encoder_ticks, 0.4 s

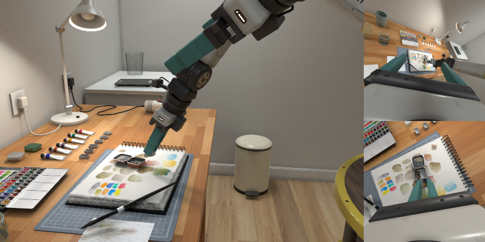R joints 24 43 13 104 95 -16 77, 706 -320 80, 46 -13 -88, -28 -96 0, 18. L joints -8 -5 -3 136 93 24 87, 551 16 400, 67 -55 -50, -39 -83 40, 110. Camera 498 542 445, 13 -94 -30, -99 -14 0
2325,2539,2196,3226,3127,1867,2922,18,1959,1994,2019,3591,3109,2316,3035,110

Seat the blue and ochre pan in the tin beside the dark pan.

2347,2592,2238,3139,3215,1827,2809,14,1959,1994,2019,3591,3109,2316,3035,110
